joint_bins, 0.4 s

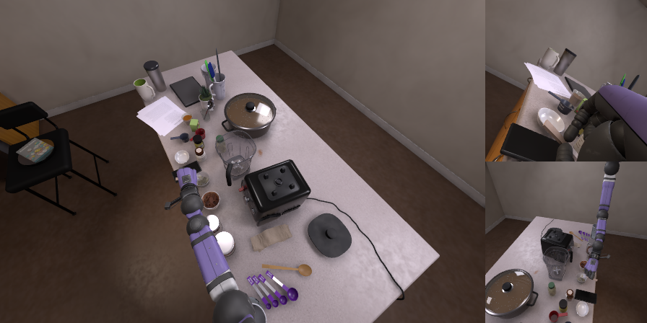R joints -10 23 62 7 -23 9, 688 103 89, 43 11 -90, 90 -8 42, 0, tips 18 38 104, 19 56 104, 7 32 73, -8 29 66, -17 31 58. Torso joints 568. Base. Camera 263 -24 841, 47 -18 -86, -36 -93 0

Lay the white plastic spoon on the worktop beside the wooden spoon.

138 125 130 105 134 152 1 128 128 128 128 128 128 128 128 128 128 128 128 128 128 128 128 128 128 128
